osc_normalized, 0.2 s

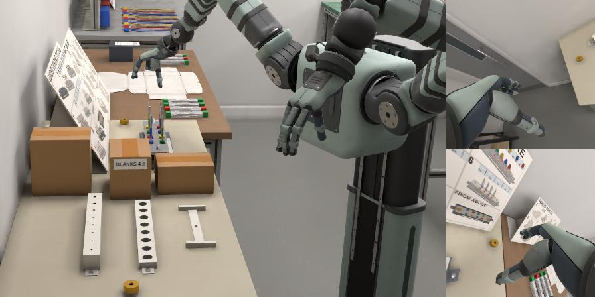R 229 -725 156, 6 -11 -99, 44 -89 13, 81, tips 13 -10 103, 20 89 104, 5 89 105, -8 34 55. L 469 376 332, 0 0 -100, -97 -23 0, 81, tips 13 10 103, 18 -89 104, 3 -89 105, -11 -90 102. Base. Camera 1186 1295 718, -49 -80 -33, -86 51 4

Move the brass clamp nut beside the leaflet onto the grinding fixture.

[0.001, 0.004, 0.003, 0.000, 0.000, 0.000, -1.00, 0.000, 0.000, 0.000, 0.000, 0.000, 0.000, 0.000, 0.000, 0.000, 0.000, 0.000, 0.000, 0.002, 0.005, -0.002, 0.000, 0.000, 0.000, -1.00, 0.000, 0.000, 0.000, 0.000, 0.000, 0.000, 0.000, 0.000, 0.000, 0.000, 0.000, 0.000, -0.018, -0.090, -0.001]
